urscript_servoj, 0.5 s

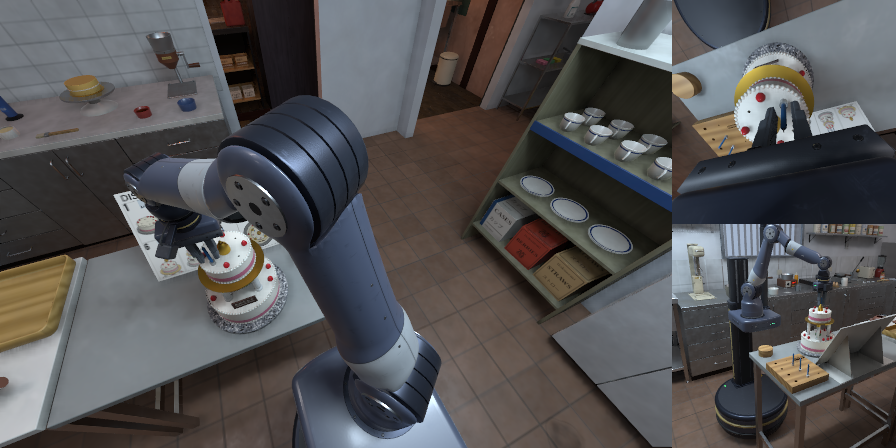R joints -36 29 80 0 70 36, 431 274 279, 0 0 -100, 0 100 0, 22. Torso joints 537. Base. Camera 13 126 779, 60 -24 -76, -37 -93 0
servoj([-0.6362, 0.5135, 1.4001, 0.0000, 1.2232, 0.6346])
rq_move(204)
set_torso([0.537])
set_base([0.000, 0.000, 0.0000])

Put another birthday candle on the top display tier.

servoj([-0.6350, 0.4837, 1.3553, 0.0000, 1.2979, 0.6335])
